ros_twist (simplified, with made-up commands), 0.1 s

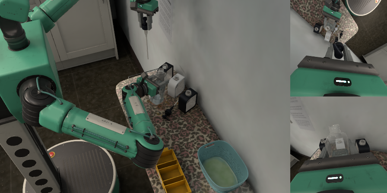R 611 -43 914, 90 40 -19, 40 -91 -1, 56. L 568 24 1188, 0 0 -100, -59 81 0, 31. Base. Camera 235 -1018 1882, 19 67 -72, 94 -34 -6

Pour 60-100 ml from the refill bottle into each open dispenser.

right_twist: {linear: {x: 0.041, y: -0.064, z: -0.025}, angular: {x: -0.27, y: 0.75, z: -0.17}}
right_gripper: {position: 0.050}
left_twist: {linear: {x: -0.054, y: 0.172, z: -0.049}, angular: {x: 0.02, y: 0.01, z: -1.95}}
left_gripper: {position: 0.000}
cmd_vel: {linear: {x: 0.000, y: 0.000}, angular: {z: 0.00}}
